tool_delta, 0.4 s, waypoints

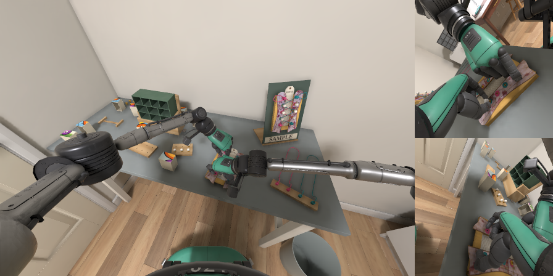R 51 524 275, 2 100 3, -80 -1 60, 35, tips 15 12 111, 15 81 112, 7 43 75, -10 40 66, -21 39 59. L 72 504 380, 18 97 14, -83 7 56, 1, tips 16 -35 124, 16 -57 125, 6 -45 63, -10 -43 56, -22 -42 51. Base. Head 0 41. Camera 538, 0 72 69, 100 0 0

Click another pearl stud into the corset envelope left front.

R500497508502500500499t501500500i500500502m500500500r500500500l500500500 L499500501500500500499t501490497i502510497r500501501l500500500 B500500500
